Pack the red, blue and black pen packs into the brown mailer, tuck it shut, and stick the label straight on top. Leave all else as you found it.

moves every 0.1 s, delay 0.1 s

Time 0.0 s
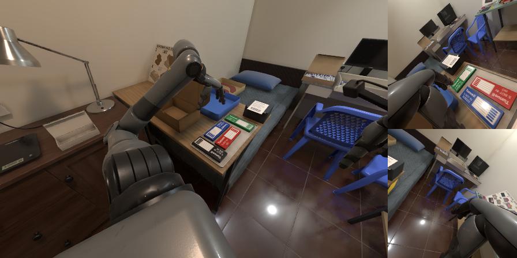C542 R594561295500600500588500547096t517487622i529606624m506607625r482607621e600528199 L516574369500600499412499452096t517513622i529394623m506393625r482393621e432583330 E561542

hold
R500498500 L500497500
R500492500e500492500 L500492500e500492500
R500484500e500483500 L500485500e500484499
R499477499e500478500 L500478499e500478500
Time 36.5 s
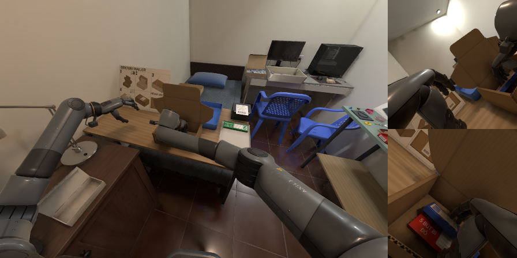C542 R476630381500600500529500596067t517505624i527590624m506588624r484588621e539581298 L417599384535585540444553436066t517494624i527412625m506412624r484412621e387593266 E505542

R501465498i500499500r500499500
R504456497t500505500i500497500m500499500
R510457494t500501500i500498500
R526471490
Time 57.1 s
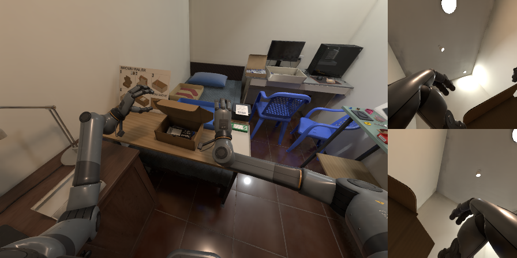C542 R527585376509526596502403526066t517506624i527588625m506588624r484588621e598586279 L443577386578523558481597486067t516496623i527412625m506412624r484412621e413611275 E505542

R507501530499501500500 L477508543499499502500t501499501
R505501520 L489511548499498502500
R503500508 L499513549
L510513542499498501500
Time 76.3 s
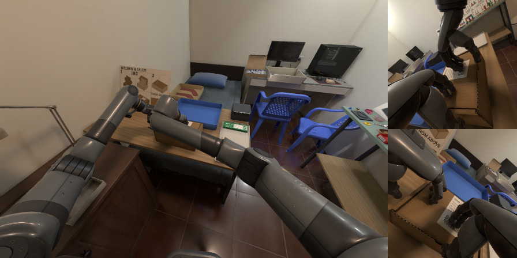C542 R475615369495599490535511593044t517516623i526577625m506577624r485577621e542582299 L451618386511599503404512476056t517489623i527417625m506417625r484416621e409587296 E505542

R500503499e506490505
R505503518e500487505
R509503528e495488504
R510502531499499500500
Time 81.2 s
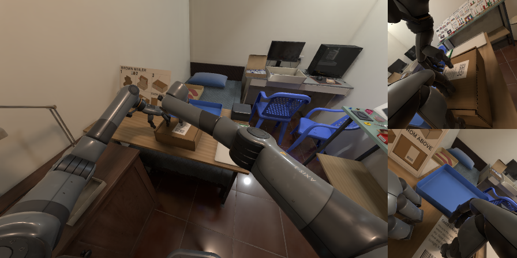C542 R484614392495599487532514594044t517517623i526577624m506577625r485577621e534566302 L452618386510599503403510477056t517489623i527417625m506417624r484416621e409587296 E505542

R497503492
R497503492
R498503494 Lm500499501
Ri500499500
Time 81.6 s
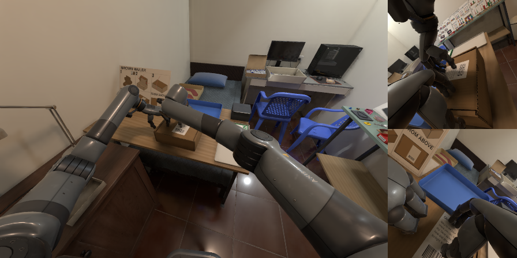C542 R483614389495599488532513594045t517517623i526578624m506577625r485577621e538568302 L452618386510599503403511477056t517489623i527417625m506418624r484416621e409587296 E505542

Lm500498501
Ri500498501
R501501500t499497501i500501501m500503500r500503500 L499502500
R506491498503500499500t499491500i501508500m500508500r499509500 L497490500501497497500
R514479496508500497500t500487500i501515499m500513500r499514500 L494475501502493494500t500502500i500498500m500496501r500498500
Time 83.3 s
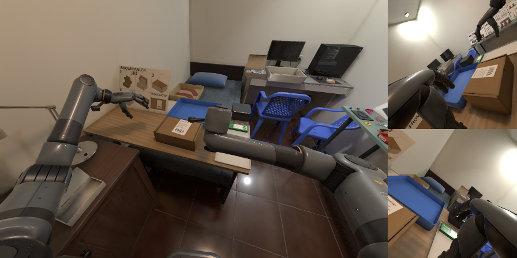C542 R527595363511593535530463588080t516499623i528595625m506595625r483595621e595576286 L425597390532593518419537454080t517502623i528405625m506405625r483405621e398586288 E505542

R500500501
R500500501
hold
hold
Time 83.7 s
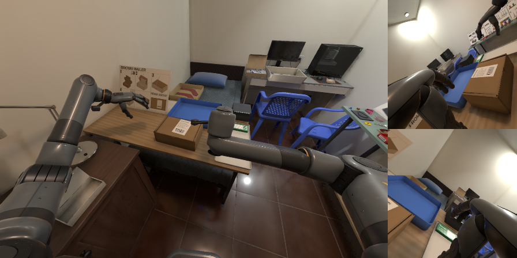C542 R527595363512592536530462588080t516499623i528595625m506595625r483595621e596575286 L426597390532593518419537454080t517502623i528405625m506405625r483405621e398586288 E505542

hold
hold
R500501500
hold
hold
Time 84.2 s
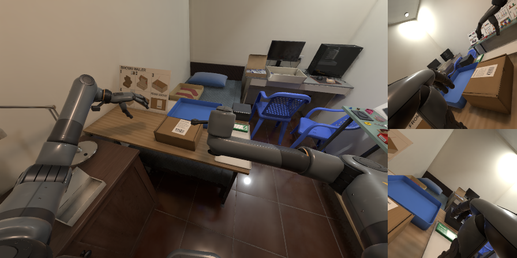C542 R527595363512593536530462588080t516499623i528595625m506595625r483595621e596575286 L425597390532593518419537454080t517502623i528405625m506405625r483405621e398586288 E505542

hold
hold
hold
hold
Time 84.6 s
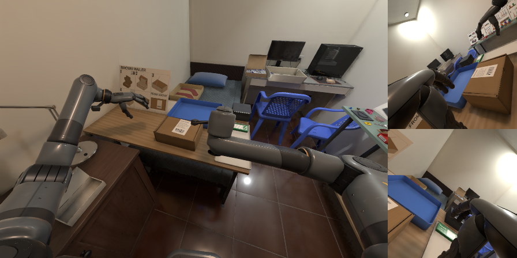C542 R527595363512593536530462588080t516499623i528595625m506595625r483595621e596576286 L425597390532593518419537454080t517502623i528405625m506405625r483405621e398586288 E505542

hold
hold
hold
hold
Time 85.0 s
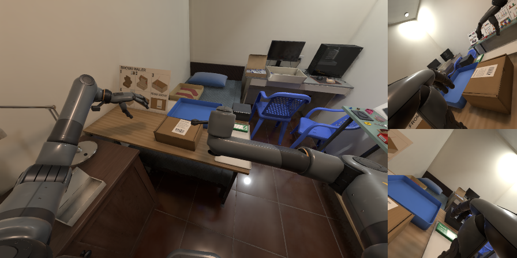C542 R527595363512593536530462588080t516499623i528595625m506595625r483595621e596576286 L425597390532593518419537454080t517502623i528405625m506405625r483405621e398586288 E505542

done
